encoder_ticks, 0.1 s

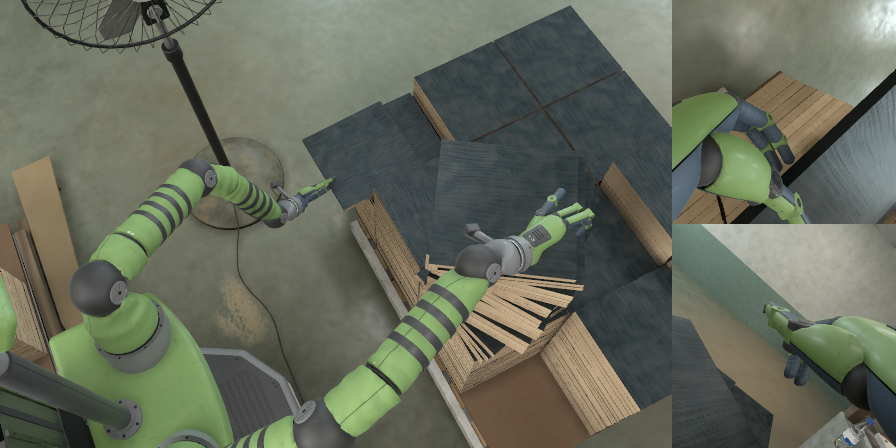R joints -2 47 24 52 106 -33 -146, 932 -163 1205, 48 -9 -87, 88 13 46, 0, tips 73 112 91, 22 80 122, 5 84 130. L joints 45 93 8 65 -11 -39 130, 707 528 478, 99 12 -7, 10 -32 94, 53, tips 15 -7 146, 23 -76 144, 6 -75 144. Torso joints 450. Camera 410 -478 2505, 11 39 -91, 90 -44 -8
2022,2587,2322,2643,3248,1673,387,0,73,112,91,22,80,122,5,84,130,2562,3105,2134,2792,1928,1608,3523,53,15,-7,146,23,-76,144,6,-75,144,450

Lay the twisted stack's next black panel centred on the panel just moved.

2022,2587,2323,2641,3250,1672,384,0,73,112,91,22,80,122,5,84,130,2583,3027,2106,2891,1911,1619,3511,52,15,-7,146,23,-75,144,6,-75,144,449
